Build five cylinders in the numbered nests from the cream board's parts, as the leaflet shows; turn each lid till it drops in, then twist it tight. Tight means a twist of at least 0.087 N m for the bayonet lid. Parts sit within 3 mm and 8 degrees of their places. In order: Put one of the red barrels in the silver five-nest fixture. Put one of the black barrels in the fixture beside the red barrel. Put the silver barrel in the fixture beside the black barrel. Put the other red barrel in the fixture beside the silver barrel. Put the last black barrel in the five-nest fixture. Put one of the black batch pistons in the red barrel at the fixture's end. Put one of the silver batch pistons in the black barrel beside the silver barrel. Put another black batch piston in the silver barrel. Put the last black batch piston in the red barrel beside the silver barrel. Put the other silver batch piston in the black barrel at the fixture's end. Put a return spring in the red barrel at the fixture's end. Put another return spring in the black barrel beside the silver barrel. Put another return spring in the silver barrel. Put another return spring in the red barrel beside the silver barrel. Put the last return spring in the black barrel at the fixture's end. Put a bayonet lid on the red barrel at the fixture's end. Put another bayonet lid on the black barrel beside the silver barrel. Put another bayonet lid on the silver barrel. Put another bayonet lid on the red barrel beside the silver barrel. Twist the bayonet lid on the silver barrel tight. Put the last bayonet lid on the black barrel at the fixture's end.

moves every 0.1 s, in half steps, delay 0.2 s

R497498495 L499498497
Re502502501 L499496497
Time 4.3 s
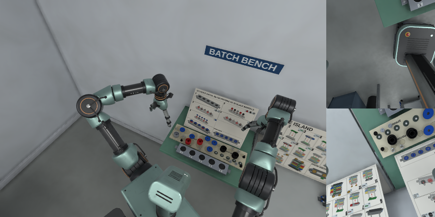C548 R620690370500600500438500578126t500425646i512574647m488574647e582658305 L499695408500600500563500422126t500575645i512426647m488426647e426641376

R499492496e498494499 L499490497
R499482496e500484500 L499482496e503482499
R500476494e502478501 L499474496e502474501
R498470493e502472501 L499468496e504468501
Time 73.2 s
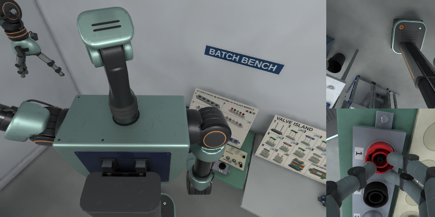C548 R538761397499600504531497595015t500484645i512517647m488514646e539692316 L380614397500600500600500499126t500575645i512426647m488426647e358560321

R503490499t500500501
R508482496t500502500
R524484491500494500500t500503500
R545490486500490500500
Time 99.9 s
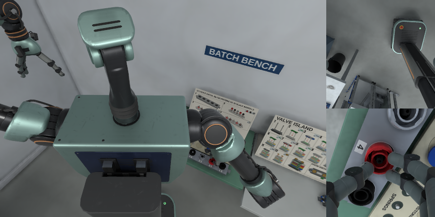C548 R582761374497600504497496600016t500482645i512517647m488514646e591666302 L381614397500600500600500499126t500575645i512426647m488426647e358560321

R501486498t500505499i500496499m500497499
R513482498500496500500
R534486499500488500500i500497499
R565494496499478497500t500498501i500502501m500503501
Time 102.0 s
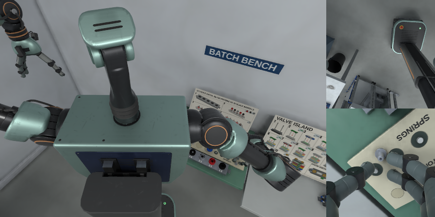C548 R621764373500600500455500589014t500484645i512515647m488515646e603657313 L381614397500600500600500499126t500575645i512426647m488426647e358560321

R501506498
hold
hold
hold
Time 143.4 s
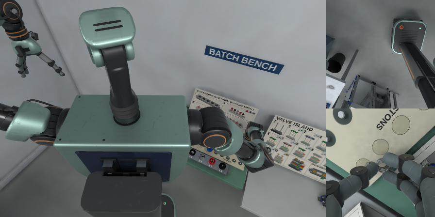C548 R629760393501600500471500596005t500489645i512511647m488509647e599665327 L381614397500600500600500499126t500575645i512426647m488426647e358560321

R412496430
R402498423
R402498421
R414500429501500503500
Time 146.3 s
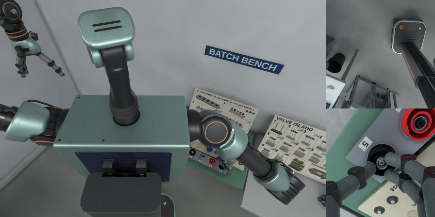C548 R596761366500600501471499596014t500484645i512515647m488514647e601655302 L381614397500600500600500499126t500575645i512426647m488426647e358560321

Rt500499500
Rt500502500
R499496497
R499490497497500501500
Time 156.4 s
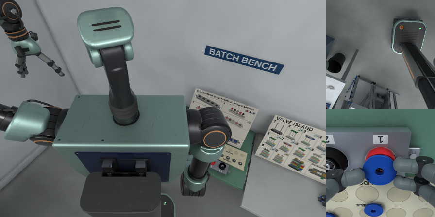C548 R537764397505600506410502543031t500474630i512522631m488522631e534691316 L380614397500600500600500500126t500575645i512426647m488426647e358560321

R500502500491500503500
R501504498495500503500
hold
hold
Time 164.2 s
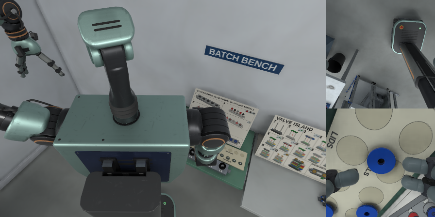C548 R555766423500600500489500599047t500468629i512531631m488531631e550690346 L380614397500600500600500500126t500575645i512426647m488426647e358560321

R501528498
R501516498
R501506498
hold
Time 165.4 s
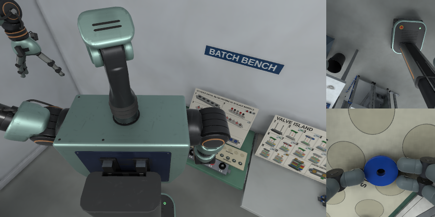C548 R555772423500600500489500599033t500474629i512524631m488524631e550690347 L381614397500600500600500499126t500575645i512426647m488426647e358560321

Rt500501499i500498499m500497499
Rt500508496i500494497m500493496
Rt500514493i500491495m500489494
R501494498m500489495
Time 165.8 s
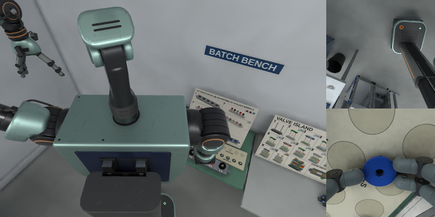C548 R555772423500600500489500599032t500473629i512521630m488522631e550690347 L380614397500600500600500499126t500575645i512426647m488426647e358560321

R501482498t500516493i500489495m500487495
R502464494500496500500i500488495
R500444487500488500500t500517492m500486494
R499446464500468500500
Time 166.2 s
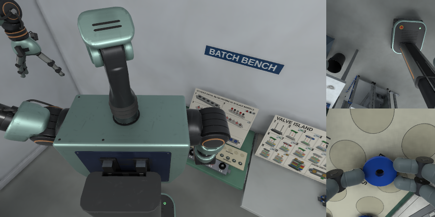C548 R555768423500600500488500599031t500474630i512521630m488522631e550690346 L380614397500600500600500499126t500575645i512426647m488426647e358560321

R497466434500440500500t500518491i500487494m500485493
R497486408500414500500
R495494395500400500500
R494500399500406500500
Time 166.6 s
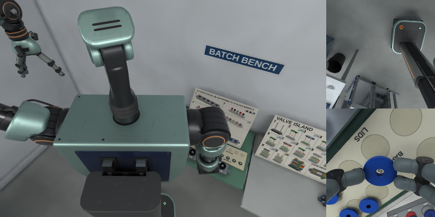C548 R554760411500600500449500586031t500474630i512522631m488522631e553691332 L380614397500600500600500499126t500575645i512426647m488426647e358560321

R496502417500422500500
R499504447499448502500
R499506477499476502500
R500508494
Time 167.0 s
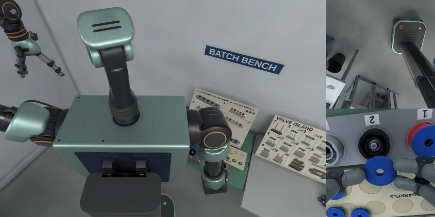C548 R553760393500600501411500545031t500474630i512522631m488522631e555690315 L380614396500600500600500499126t500575645i512426647m488426647e359560321

hold
hold
hold
hold
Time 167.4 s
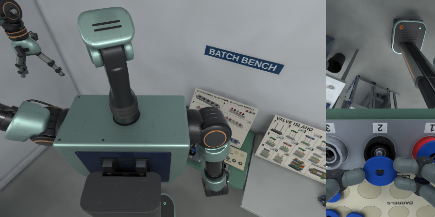C548 R553762393499600500410499543031t500474630i512522631m488522631e555689314 L380614397500600500600500500126t500575645i512426647m488426647e359560321

R498500493503500492500
R496504488506500487500
R493506483510500489500
R491506482514500490500
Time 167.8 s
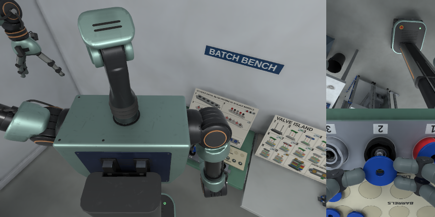C548 R553762392504600502410503543031t500474631i512522631m488522631e552690312 L381614397500600500600500499126t500575645i512426647m488426647e358560321

R496506486511500493500
R500506494
R501504496499500502500
R498504493497500503500
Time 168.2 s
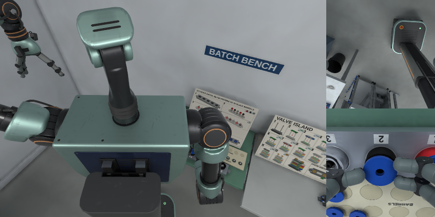C548 R551763390509599509410504543031t500474631i512522631m488522631e548689307 L380614397500600500600500499126t500575645i512426647m488426647e359560321

R501502496492500504500
R501502496490500505500t500518489
R501502498489500507500
R498502499490500505500
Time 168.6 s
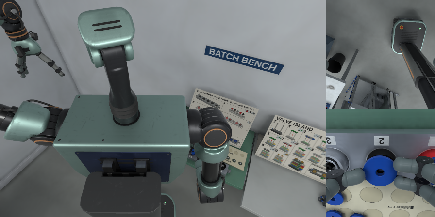C548 R551764389506600504410504543031t500474630i512522631m488522631e549689309 L381614397500600500600500500126t500575645i512426647m488426647e358560321

R499502497
R499504496
hold
hold
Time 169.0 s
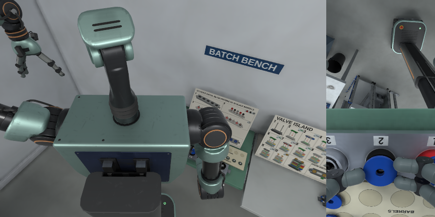C548 R551764390504600500410504543031t500474630i512522631m488522631e550690312 L381614397500600500600500499126t500575645i512426647m488426647e358560321

hold
R501498496497508503500
R501494496494522504500
R501494498501558503500
R502494501511588499500
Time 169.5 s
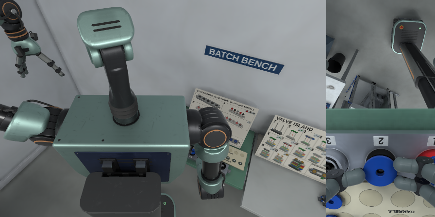C548 R551764389503600499411503546031t500474630i512522631m488522631e551690313 L380614397500600500600500499126t500575645i512426647m488426647e358560321

R503498499515590499500
R503502499513572498500
R499504497508542501500
R498504493501516503500
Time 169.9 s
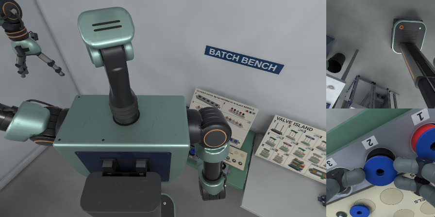C548 R552763390503600504450498587031t500474630i512522631m488522631e551689309 L380614397500600500600500499126t500575645i512426647m488426647e358560321

R502502494492502504500
R503502497488498504500
R502502501488498504500
R500502500491500503500
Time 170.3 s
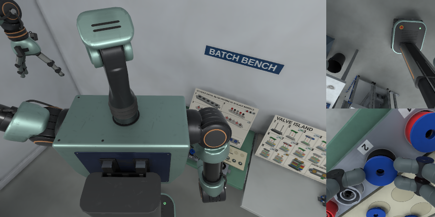C548 R551764389503600503462498592031t500474630i512522631m488523631e551689310 L380614397500600500600500500126t500575645i512426647m488426647e358560321

R501502498495500503500
R501504496
hold
hold
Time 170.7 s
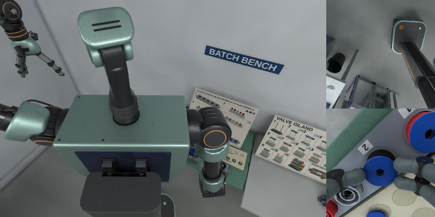C548 R551764390500600497462503592031t500474630i512522631m488523631e552690314 L380614397500600500600500499126t500575645i512426647m488426647e358560321

hold
R503498499499508502500
R503494499502522501500
R503494499507554498500
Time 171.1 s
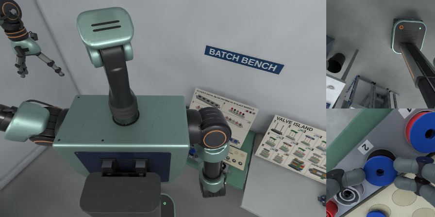C548 R551764390500600497464503593031t500474630i512522631m488523631e553690314 L380614397500600500600500499126t500575645i512426647m488426647e358560321

R503494499511586498500
R501498498515588499500
R501502498515574499500
R499504496508542501500
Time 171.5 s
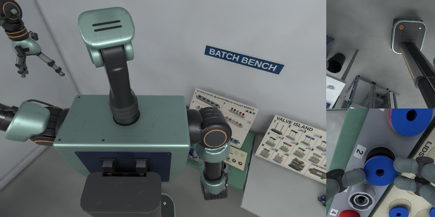C548 R552763390501600502507497600031t500474630i512522631m488523631e553689311 L381614397500600500600500499126t500575645i512426647m488426647e359560321

R497502495499514502500
R502502494492502504500
R503504497490500505500
R502504501488500504500
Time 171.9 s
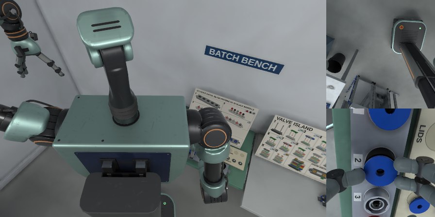C548 R551764389501600505533495594031t500474630i512522631m488523631e553689309 L380614397500600500600500500126t500575645i512426647m488426647e358560321

R497502501490500505500
R498502499
R503504497
hold
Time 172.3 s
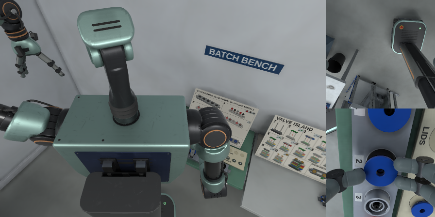C548 R551764390498600498533502594031t500475630i512522631m488523631e553689313 L380614397500600500600500499126t500575645i512426647m488426647e358560321

hold
hold
R501502496500502500500
R501506496500510500500
R503506497500536500500
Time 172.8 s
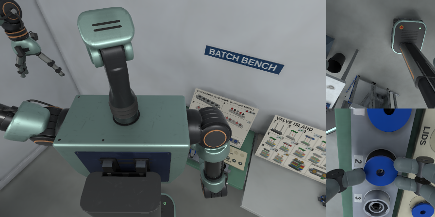C548 R551765390498600499533502594031t500475630i512522631m488523631e554689313 L380614397500600500600500499126t500575645i512426647m488426647e358560321

R503506497500562500500
R504508495500578500500
R504508495499584502500
R504510495499582502500
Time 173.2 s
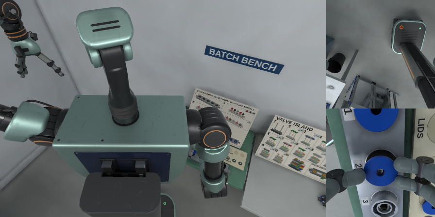C548 R551765390498600500561501579031t500474630i512522631m488523631e554689313 L380614397500600500600500500126t500575645i512426647m488426647e358560321

R502510494500576500500
R502510494498560499500m500485494
R502510494497548501500
R502510494499534502500
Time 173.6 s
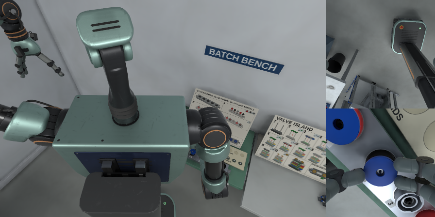C548 R552765390498600501594501535031t500474630i512522631m488523631e554689312 L380614397500600500600500499126t500575645i512426647m488426647e358560321

R500510494500524500500
R500510494500518500500
R500510494499512502500
R502510494499508502500
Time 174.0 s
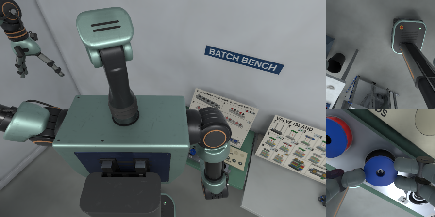C548 R552765390498600502599501514031t500474629i512522631m488523631e554689312 L380614397500600500600500499126t500575645i512426647m488426647e358560321

hold
hold
R503500499500500500500
hold
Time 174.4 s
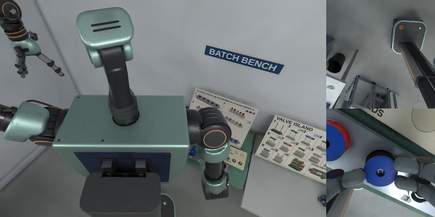C548 R552765390498600502600502509031t500474629i512522631m488523631e554689312 L380614397500600500600500499126t500575645i512426647m488426647e358560321

hold
hold
R501500498
hold
hold
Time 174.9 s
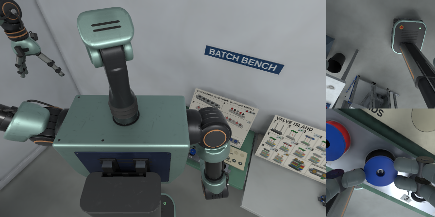C548 R552765390498600502600502509031t500474630i512522631m488523631e554689312 L380614397500600500600500499126t500575645i512426647m488426647e359560321

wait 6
Rt500510495i500492497m500491497
Rt500501500i500499500m500499500
Rt500499500i500501500m500501500
Rt500497500i500503500m500503500
Rt500496500i500505500m500505500
R501498498t500493500i500508500m500508500
Rt500495500
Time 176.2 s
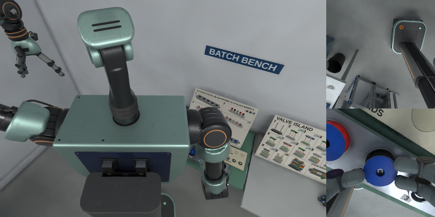C548 R552765390498600502600502509033t500473630i512523631m488524631e554689312 L380614397500600500600500499126t500575645i512426647m488426647e359560321

hold
R501496498t500499500m500501499
R501490496t500501500
R503482497500498500500t500501500
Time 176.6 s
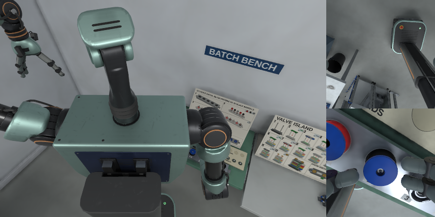C548 R552765390498600502600502509047t500467630i512530631m488531631e554689311 L380614397500600500600500499126t500575645i512426647m488426647e359560321

R508478503498490499500i500500499
R518482515500470500500
R535490533500440500500
R552496547501416498500
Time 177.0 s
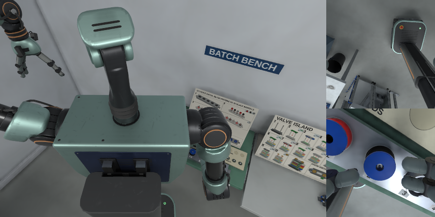C548 R553761390498600501599502514046t500468630i512531631m488531630e557689312 L380614397500600500600500499126t500575645i512426647m488426647e359560321

R559498556501402498500
R563500557501398498500
R563500557501396498500
R563498557501394498500
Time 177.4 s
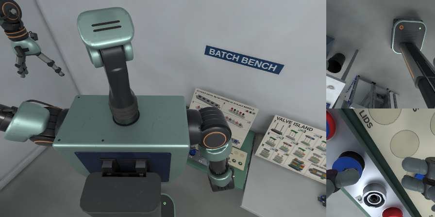C548 R563761401499600500572501570046t500468630i512531630m488531630e565688324 L381614397500600500600500500126t500575645i512426647m488426647e358560321

R560496554501396498500
R554500548501406498500
R544506540501424498500
R529512527500448500500
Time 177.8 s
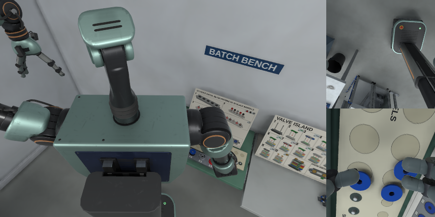C548 R577761413500600500504500600046t500468630i512531630m488531630e570685337 L381614397500600500600500500126t500575645i512426647m488426647e358560321

R517516512500472500500
R506514502503490499500
R501506498503498499500
hold
